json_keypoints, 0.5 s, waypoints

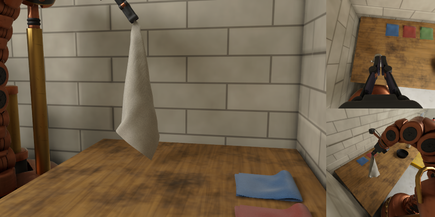R 329 371 424, 38 44 -81, 79 -61 4, 2. Camera 1121 -24 297, -84 52 -15, 53 85 0
{"arm": {"points": [283.0, 317.5, 520.9, 319.9, 377.6, 423.1, 337.2, 364.3, 423.9]}}

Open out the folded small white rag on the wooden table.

{"arm": {"points": [309.7, 429.8, 517.6, 347.2, 497.3, 425.1, 355.5, 480.3, 418.3]}}
